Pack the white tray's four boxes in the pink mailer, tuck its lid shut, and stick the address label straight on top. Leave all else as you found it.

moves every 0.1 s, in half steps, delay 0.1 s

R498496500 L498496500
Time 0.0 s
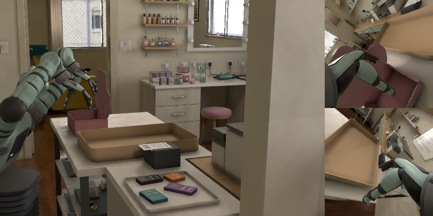C511 R415583694500600500600500498081t513490603i518589604m503590605e369574632 L407584778500600500400500502081t513510603i518411604m503410605e372572845

R496490501 L496492499
R492478500500500498500e492480500 L492480500500500498500e486478501
R490464500e481462498 L490464500e474456504
R488450501e480448501 L488450501e474444502
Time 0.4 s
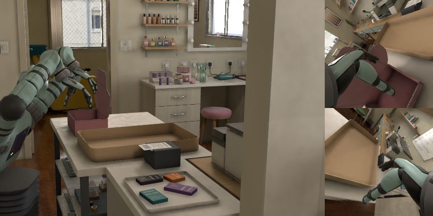C511 R415580694501600500600499498081t513490603i518589604m503590605e368572633 L407581778500600500400500502081t513510603i518411604m503410605e370570845

R492446500500500498500e483446504 L492446500e479444499
R498448499e483446504 L498446500500500498500e481444496
R502454500e484450504 L500452500e483450498
R502456500e486452503 L500456500e487452497
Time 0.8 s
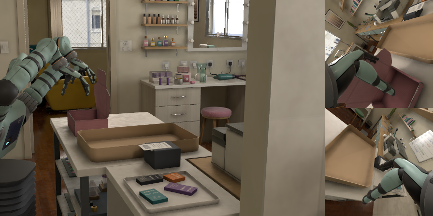C511 R413568694501600500600499498081t513490603i518589604m503590605e362559633 L405569778501600500400501502081t513510603i518411604m503410605e364556845

R500458500e488454503 L500460500e487454499
R498460500e488454503 L498460500e487454499
R498460500e488454503 L498460500e489454498
R498458500e488454503 L498458500500500500500e489452497
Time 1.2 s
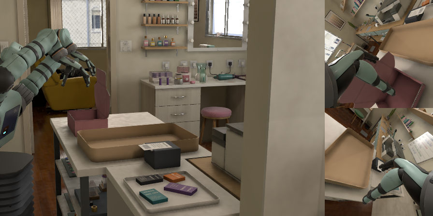C511 R413559694501600500600499498081t513490603i518589604m503590605e359548634 L405560778501600500400501502081t513510603i518411604m503410605e360545845

R500458500e489454505 L500458500e489452497
R502460500e489454505 L502460500e491454496
R502462500e491456504 L502462500e491456496
R502466500500500502500e493458504 L502464501500500500500e493458498
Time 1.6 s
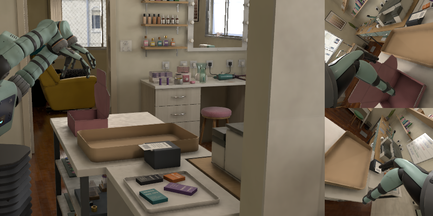C511 R414550694501600500600499498081t513490603i518589604m503590605e355534635 L406550778501600500400501502081t513510603i518411604m503410605e356532844

R502474500e492460502 L502474500e494462499
R502486500e496476501 L502486500500500502500e498476499
R502498500e502496501 L500496500
hold
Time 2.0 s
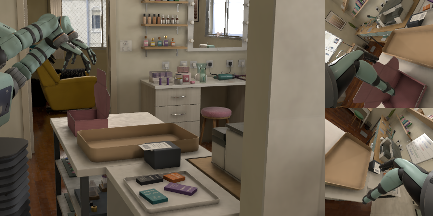C511 R414547694500600500600500498081t513490603i518589604m503590605e354529635 L406547778500600500400500502081t513510603i518411604m503410605e355526844

hold
L498494500
L494494501
L492504502500502498500t500495501i500505501m500505500
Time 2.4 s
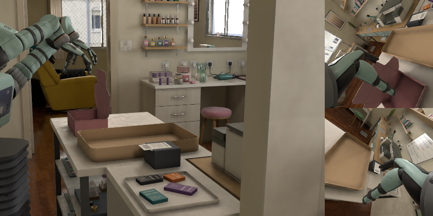C511 R415547694500600500600500498081t513490603i518589604m503590605e354529635 L407548778500600500400500502081t513510603i518411604m503410605e355527844

L491526504500508498500
L492552508500516500500i500505501m500505500
L493572512500522500500t500495501m500501500
R499496502 L489582515500524500500t500499500i500501500m500502500
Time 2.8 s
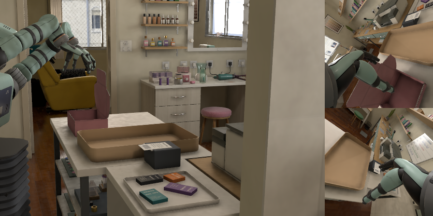C511 R415547694500600500600500498081t513490603i518589604m503590605e354529635 L406556779500600500401500511077t513505604i518416605m503416605e355530848

L487586515500526500500m500501500
L487586513500526500500
L486580512498524500500
L490568511498520500500
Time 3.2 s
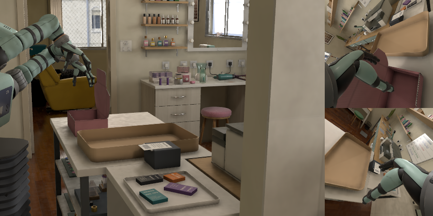C511 R415547694500600500600500498081t513490603i518589604m503590605e354529635 L404576782501600500405501530075t513504604i518417605m503416605e352541856

L494552508500514500500
L493532504500508500500
L494512501500504500500
hold
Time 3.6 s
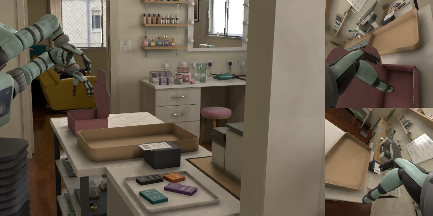C511 R415547694500600500600500498081t513490603i518589604m503590605e354529635 L403587784501600500408501539075t513504604i518417605m504416605e350547861

hold
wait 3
L498494499
L498492499
hold
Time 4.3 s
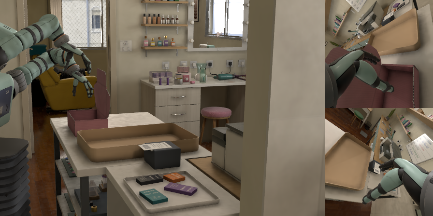C511 R415547694500600500600500498081t513490603i518589604m503590605e354529635 L403587784501600500408501539075t513504604i518417605m504416605e349547861

hold
hold
B500499500
B502495501
B504488502
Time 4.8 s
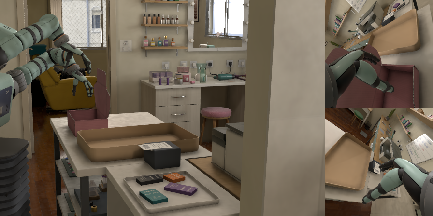C511 R415547694500600500600500498081t513490603i518589604m503590605e354529635 L403587784501600500408501539075t513504604i518417605m504416605e349547861

B505482503
B507476505
B509470506
L497496497 B511464506
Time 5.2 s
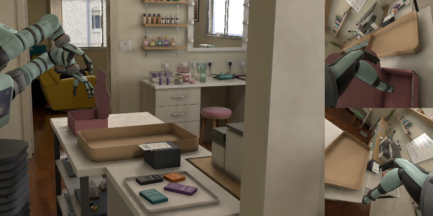C511 R418547687500600500600500499081t513490603i518589604m503590605e359529625 L405587776501600500408501538075t513504604i518417605m504416605e351547850

B513458507
B514453509
B516449510
B517446510
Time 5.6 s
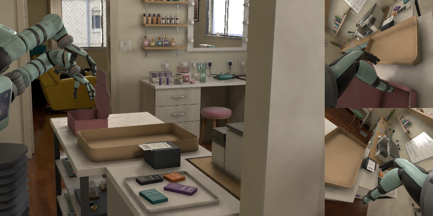C511 R424547673500600500600500501081t513490603i518589604m503590605e365529611 L409587762501600500407501536075t513504604i518417605m504416605e353547836

B518442510
B519438511
B520436512
B520435512
